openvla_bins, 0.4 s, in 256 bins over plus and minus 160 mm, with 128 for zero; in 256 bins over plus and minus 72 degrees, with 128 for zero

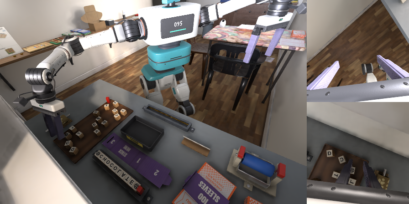R -420 144 605, -4 91 41, -93 -19 33, 36. L 482 -211 638, 8 75 66, -92 31 -25, 128. Camera 526, -8 -75 -66

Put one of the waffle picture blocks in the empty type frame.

143 113 127 128 128 128 71 128 128 128 128 128 128 255
